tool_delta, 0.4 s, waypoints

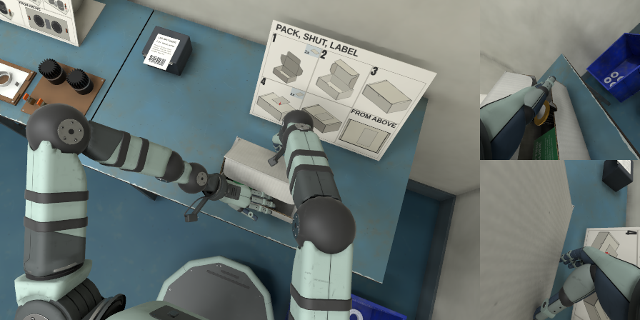R 127 884 284, 34 85 -41, -45 53 72, 81, tips 9 -13 102, 18 81 106, 3 89 105, -11 90 102. L -6 899 158, 7 100 -1, -98 7 17, 25, tips 46 -87 63, 23 -121 81, 4 -129 85, -14 -119 84. Base. Camera 1777, -1 95 30, 100 1 0

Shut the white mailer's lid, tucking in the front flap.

R502501505494501501497t510505502i500508498m500500500r500500500 L504498503505500491499t500500500i500500500r498499498 B500500500
